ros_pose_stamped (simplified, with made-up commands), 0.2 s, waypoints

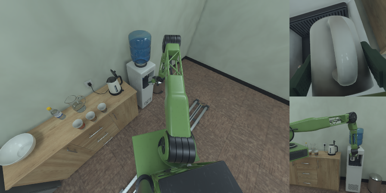R 962 -120 862, 59 38 -71, -55 84 0, 78. Base. Camera 12 179 1838, 58 -13 -81, -22 -98 0
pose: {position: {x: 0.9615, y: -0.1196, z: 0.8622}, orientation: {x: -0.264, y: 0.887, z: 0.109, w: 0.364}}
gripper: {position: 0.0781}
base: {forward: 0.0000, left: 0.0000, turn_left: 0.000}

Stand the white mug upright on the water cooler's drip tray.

pose: {position: {x: 0.9824, y: -0.1273, z: 0.8215}, orientation: {x: -0.263, y: 0.887, z: 0.108, w: 0.365}}
gripper: {position: 0.0640}
